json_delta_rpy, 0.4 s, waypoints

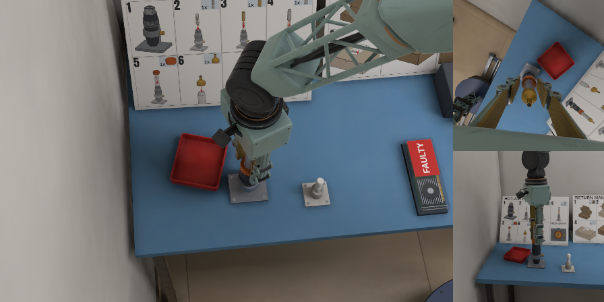R 682 -377 149, 0 0 -100, 37 -93 0, 50. Camera 792 142 1362, -5 -41 -91, -99 10 1

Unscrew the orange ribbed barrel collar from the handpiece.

{"arm": {"position": {"x": 0.8, "y": -0.1, "z": 0.0}, "rotation": {"roll": -0.1, "pitch": -0.1, "yaw": 0.0}, "grip": 0.17}}
